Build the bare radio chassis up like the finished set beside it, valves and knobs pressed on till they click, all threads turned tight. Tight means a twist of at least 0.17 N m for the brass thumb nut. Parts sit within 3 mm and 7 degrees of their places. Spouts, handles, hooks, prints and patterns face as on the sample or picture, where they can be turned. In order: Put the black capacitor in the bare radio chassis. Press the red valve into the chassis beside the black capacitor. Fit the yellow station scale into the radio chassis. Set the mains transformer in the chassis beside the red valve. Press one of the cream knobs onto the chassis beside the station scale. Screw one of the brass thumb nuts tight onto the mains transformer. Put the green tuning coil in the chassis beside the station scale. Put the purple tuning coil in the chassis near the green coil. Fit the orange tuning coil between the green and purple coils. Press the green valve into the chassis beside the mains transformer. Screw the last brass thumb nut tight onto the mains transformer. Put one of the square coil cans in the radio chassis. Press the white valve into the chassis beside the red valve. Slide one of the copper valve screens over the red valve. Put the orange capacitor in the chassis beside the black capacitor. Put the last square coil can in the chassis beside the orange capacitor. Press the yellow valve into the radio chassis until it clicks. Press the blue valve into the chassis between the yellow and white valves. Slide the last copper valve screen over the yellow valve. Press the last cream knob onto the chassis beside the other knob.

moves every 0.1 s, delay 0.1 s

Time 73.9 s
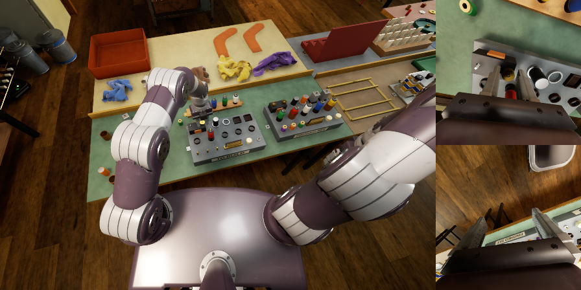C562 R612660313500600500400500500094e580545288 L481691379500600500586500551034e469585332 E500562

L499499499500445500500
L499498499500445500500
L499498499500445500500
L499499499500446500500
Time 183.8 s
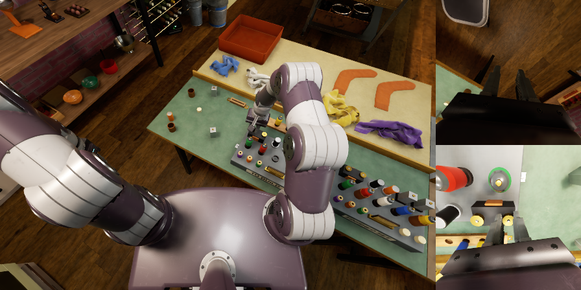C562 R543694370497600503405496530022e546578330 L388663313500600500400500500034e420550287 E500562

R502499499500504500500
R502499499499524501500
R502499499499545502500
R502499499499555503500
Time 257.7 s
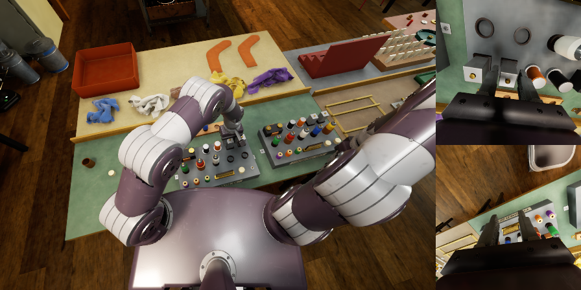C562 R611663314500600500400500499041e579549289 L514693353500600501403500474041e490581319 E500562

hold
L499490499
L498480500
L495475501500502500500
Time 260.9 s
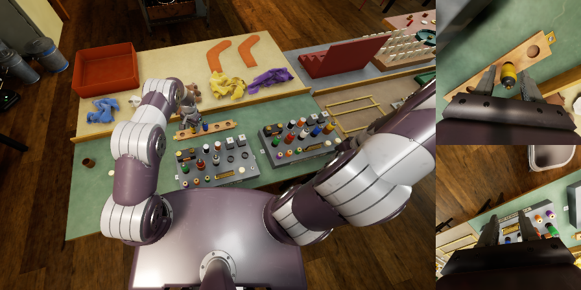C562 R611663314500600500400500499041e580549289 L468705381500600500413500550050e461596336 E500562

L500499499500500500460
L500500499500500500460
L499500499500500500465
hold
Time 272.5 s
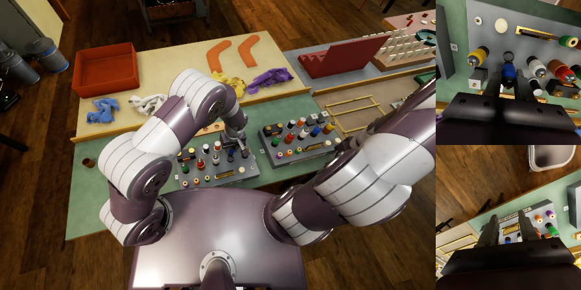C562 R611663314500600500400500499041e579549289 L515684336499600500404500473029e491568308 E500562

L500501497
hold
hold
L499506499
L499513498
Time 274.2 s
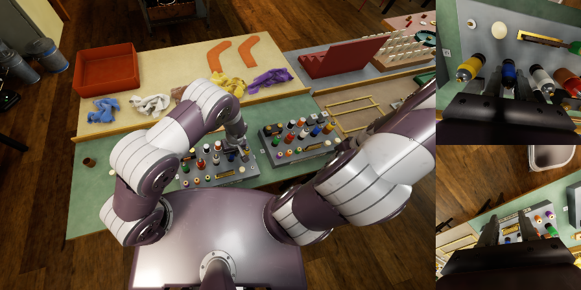C562 R611663315500600500400500499041e580549290 L516693336500600501404500473029e494575312 E500562

L499511498
L499506499
L499502499
L499499499
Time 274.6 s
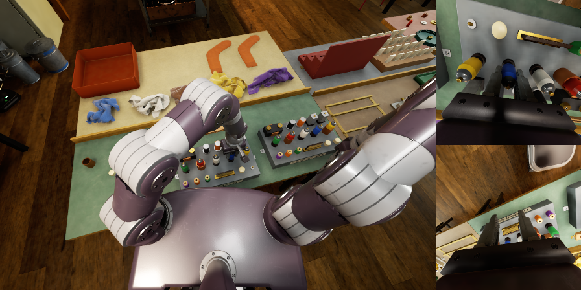C562 R611663314500600500400500499041e580549289 L515692336500600501404500473029e493575311 E500562

L499498499
hold
hold
hold
L499498499500500500512
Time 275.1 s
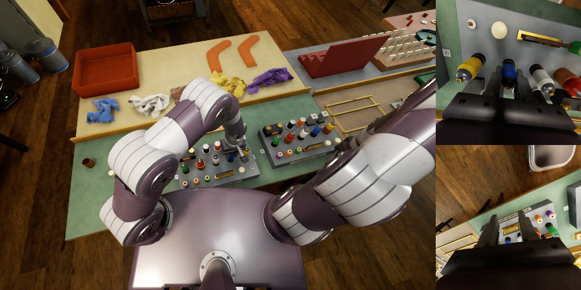C562 R611663314500600500400500499041e579549289 L515692335500600501404500473029e493574310 E500562

hold
hold
hold
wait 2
L499489499
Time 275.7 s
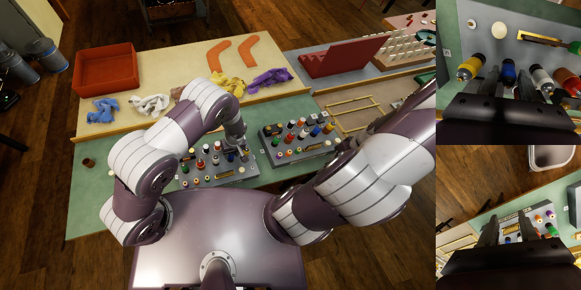C562 R611663314500600500400500499041e579549289 L515692335500600500404500473041e493574310 E500562

L499478499
L498470499
L495468501500500500518
L487475504
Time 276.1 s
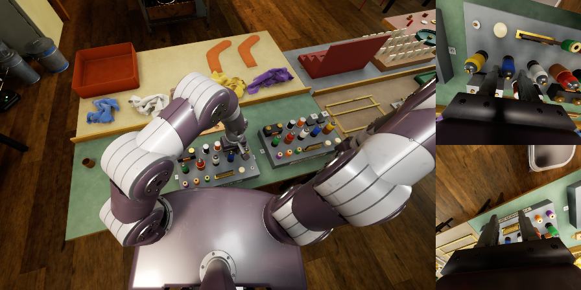C562 R611663314500600500400500499041e579549289 L514682335500600501404500473041e489565307 E500562

L479486507
L468497511
L458504514
L453506516
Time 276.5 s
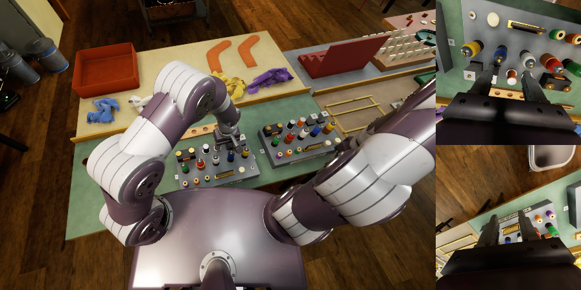C562 R611663314500600500400500499041e579549289 L504678340500600500404500473059e481562309 E500562

L450507516
L448508515
L448508513
L447507512
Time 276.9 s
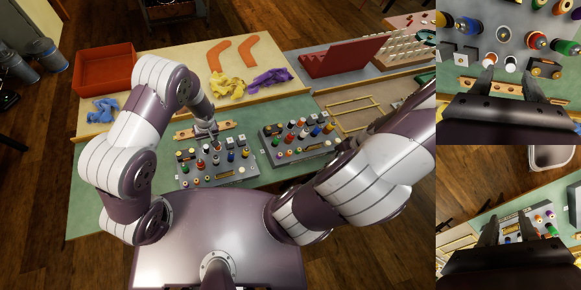C562 R611663314500600500400500499041e580549289 L482681347501600500404501473059e469564315 E500562

L447507510500500501500
L446507508
L446507507
L446507506
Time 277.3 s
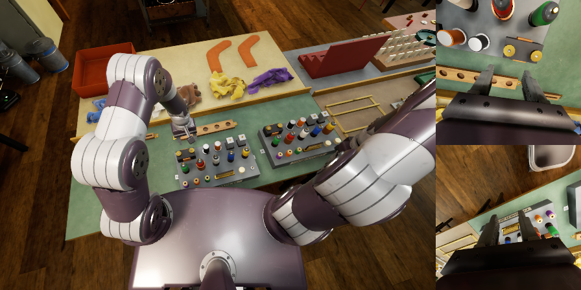C562 R611663314500600500400500499041e580549289 L460684351501600500404500473059e454566319 E500562

L445508505
L446507504
L446507502
L446507500
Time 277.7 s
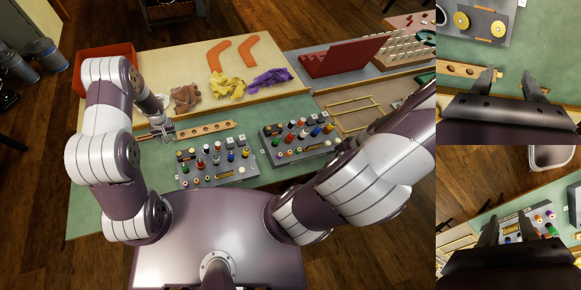C562 R611663314500600500400500499041e580549289 L437687354501600500404501473059e440570321 E500562

L446507498
L445507497
L446507495
L446507494
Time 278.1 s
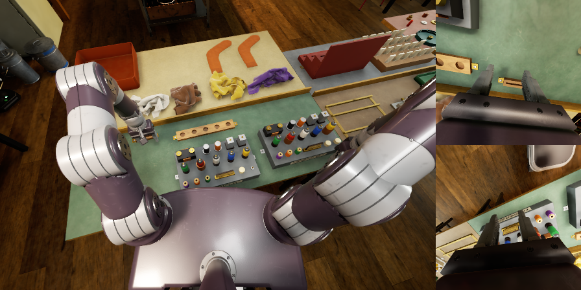C562 R611663314500600500400500499041e580549289 L414690353501600500404501473059e425575320 E500562

L446507493500500501500
L447506491
L447507489
L447507488
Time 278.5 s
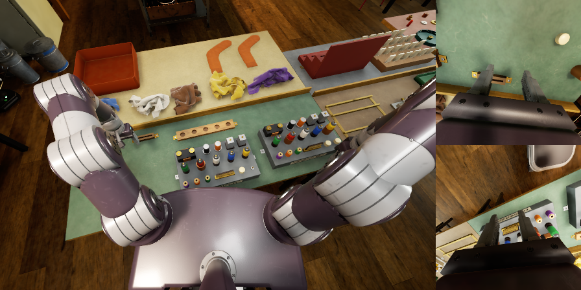C562 R611663314500600500400500499041e580549289 L391693350501600500404501473059e411581316 E500562

L448507486
L449507484
L449506483
L449506482500500501500
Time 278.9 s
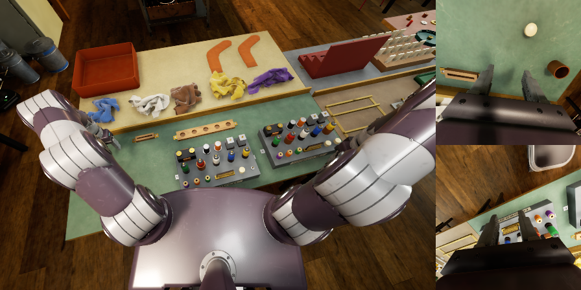C562 R611663314500600500400500499041e580549289 L368697344501600500404501473059e399589311 E500562

L451507481
L456506483
L462505485
L472504489
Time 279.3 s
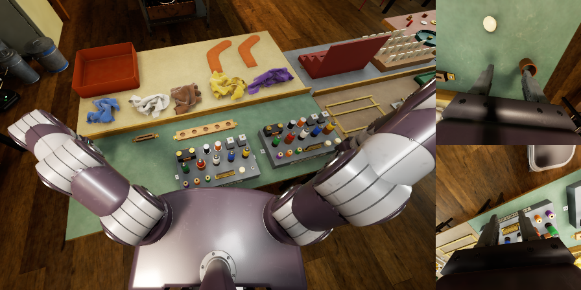C562 R611663314500600500400500499041e581549289 L348699337501600500404501473059e390600305 E500562

L481502492
L490500496
hold
hold
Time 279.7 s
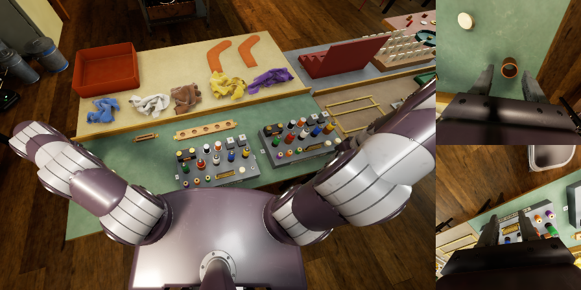C562 R611663314500600500400500499041e581549289 L341701334500600500404500473059e387603303 E500562

hold
hold
L501499499
L502499500
hold
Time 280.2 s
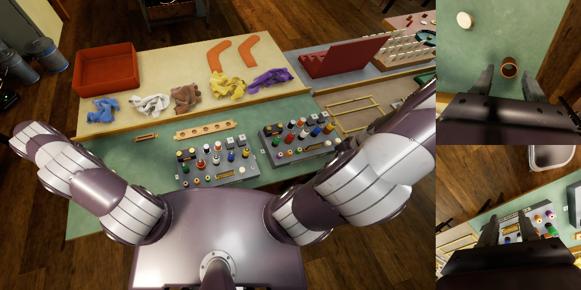C562 R611663314500600500400500499041e580549289 L341701334500600500404500473059e387603304 E500562

hold
hold
L498505500
L497512501
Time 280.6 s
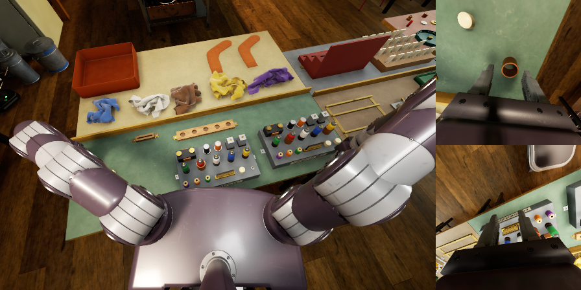C562 R611663314500600500400500499041e580549289 L341702335500600500404500473059e387604304 E500562

L497517501
L499519500
L500516499
L501511499
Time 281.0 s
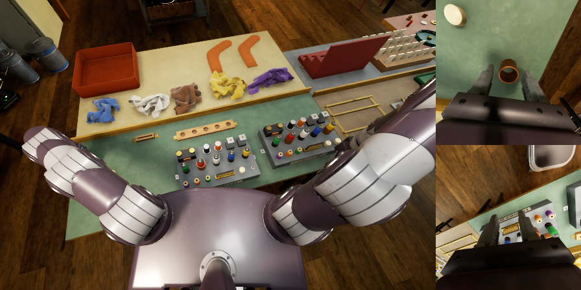C562 R611663314500600500400500499041e581549289 L340710335500600500404500473059e387613304 E500562

hold
L501500499
hold
L500499499500500500460
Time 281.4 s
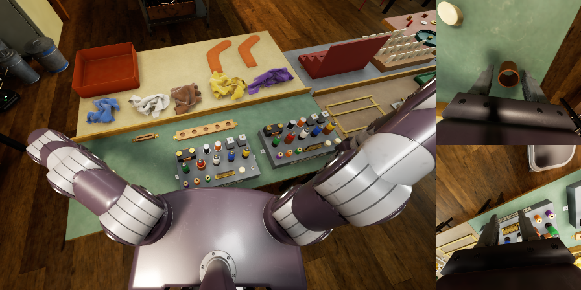C562 R611663314500600500400500499041e580549289 L340711335500600500404500473059e387614304 E500562

L500499499500500500460
L500499499500500500460
L501499499500500500490
L501499499500500500490
L501499499500500500490
hold
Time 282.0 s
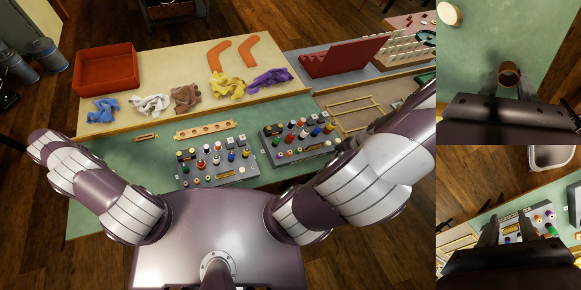C562 R611663314500600500400500499041e580549289 L340711335500600500404500473039e387615304 E500562

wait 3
L503489500
L507480501
L516479503
L527483505
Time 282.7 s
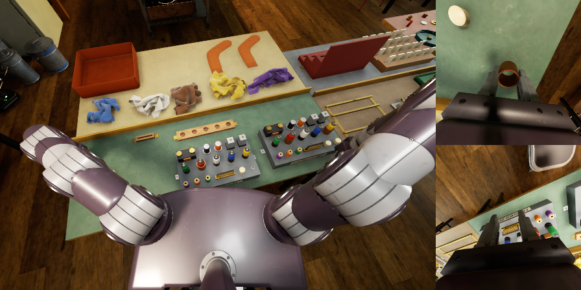C562 R611663314500600500400500499041e581549289 L343705336500600500404500473039e388606305 E500562

L538486508
L547488510
L551488510
L553488510
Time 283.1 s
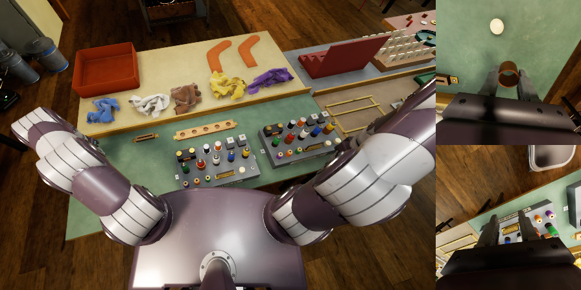C562 R611663314500600500400500499041e580549289 L362700340499600500404499473039e397592309 E500562

L553489510
L553489509
L553489508
L553489507
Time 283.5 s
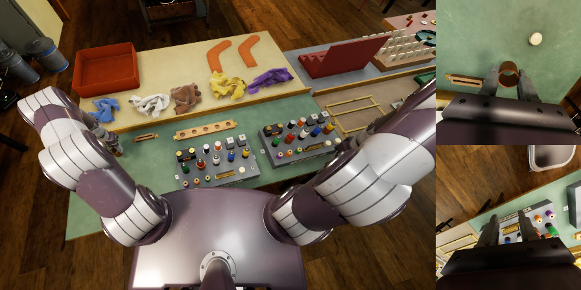C562 R611663314500600500400500499041e580549289 L385696344499600500404499473039e409581314 E500562

L553489506
L553490505
L554490504
L553490503
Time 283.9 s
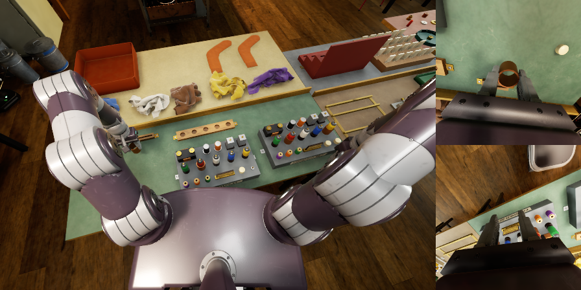C562 R611663314500600500400500499041e580549289 L408691346499600500404499473039e423574317 E500562

L554490502
L554489503501500499500
L554489503
L553490503
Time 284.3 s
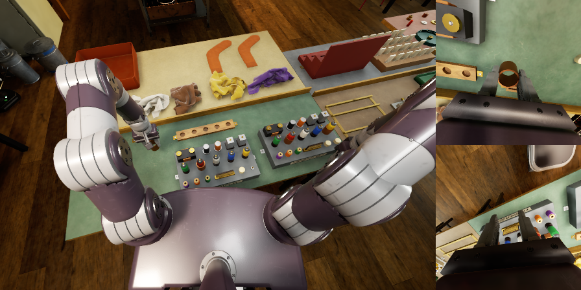C562 R611663314500600500400500499041e580549289 L431687347499600500404499473039e438568318 E500562

L553490502
L554490501
L554490501
L554490500
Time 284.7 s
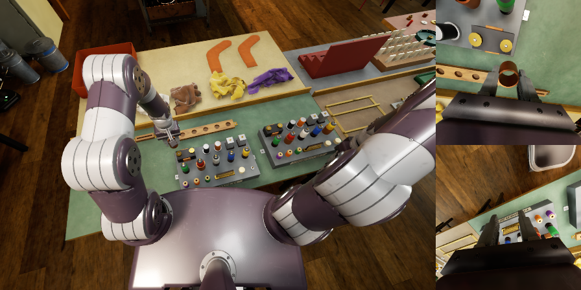C562 R611663314500600500400500499041e580549289 L455683348499600500404499473039e454564317 E500562

L554489499
L553490497
L553490496
L553490496
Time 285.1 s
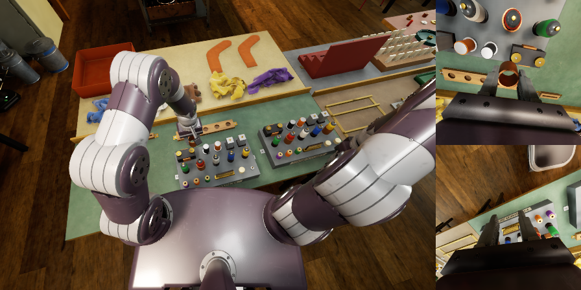C562 R611663314500600500400500499041e580549289 L478679347499600500404499473039e468562314 E500562

L554490496
L554491494
L554491494
L554491493
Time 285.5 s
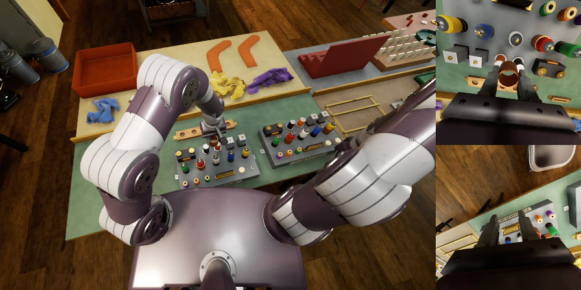C562 R611663314500600500400500499041e580549289 L501675345499600500404499473039e480562310 E500562

L553491493
L552492492
L548493492
L541495493
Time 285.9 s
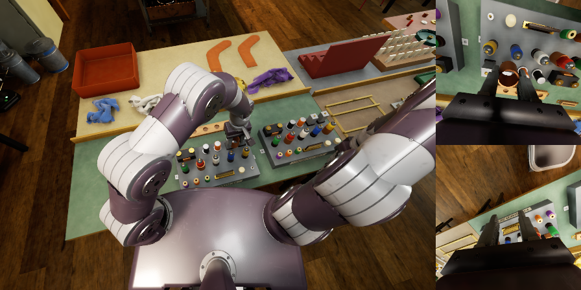C562 R611663314500600500400500499041e579549289 L523672342499600500404499473039e491564307 E500562

L530496494
L520497496
L510498498
hold
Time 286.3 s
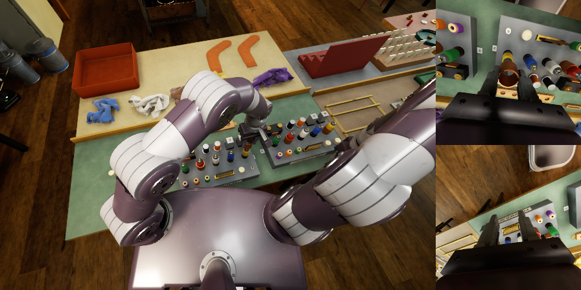C562 R611663314500600500400500499041e579549289 L533671340500600500404500473039e496567305 E500562

hold
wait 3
L498500498
hold
hold
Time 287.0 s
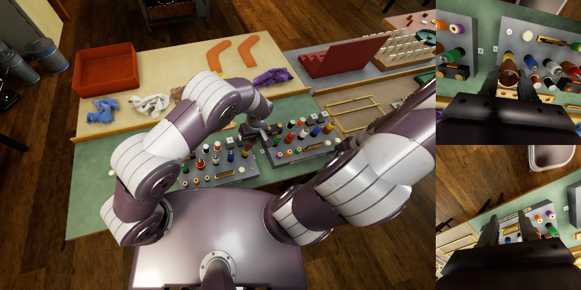C562 R611663314500600500400500499041e579549289 L532671340500600500404500473039e496567305 E500562

hold
L499506499
L499514499500500501500
L499514499
L499511499
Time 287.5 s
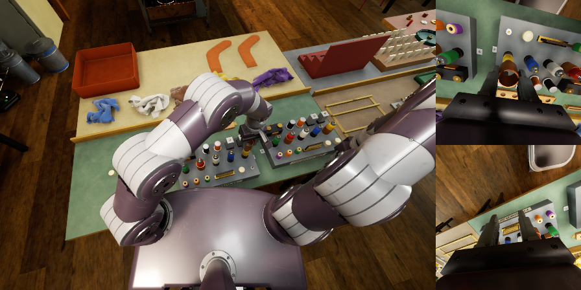C562 R611663314500600500400500499041e579549289 L533675340499600500404499473039e498570307 E500562

L498513499
L498517499
L499521498
L499523499
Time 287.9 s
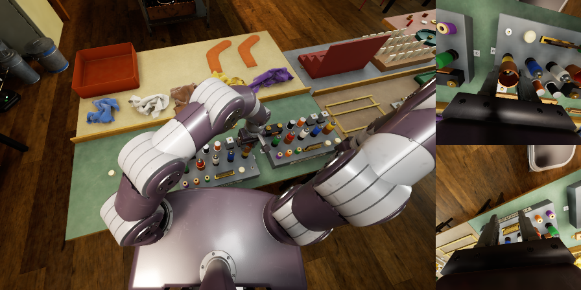C562 R611663314500600500400500499041e579549289 L532682340499600500404499473039e499575309 E500562

L499524499
L499523499
L499520498
L499515499
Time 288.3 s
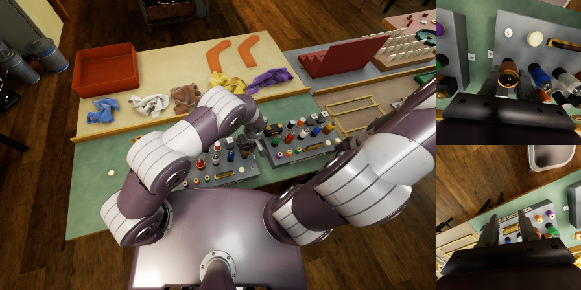C562 R611663314500600500400500499041e579549289 L532693340499600500404499473039e502582311 E500562

L499512499
L498511499
L498507498
hold
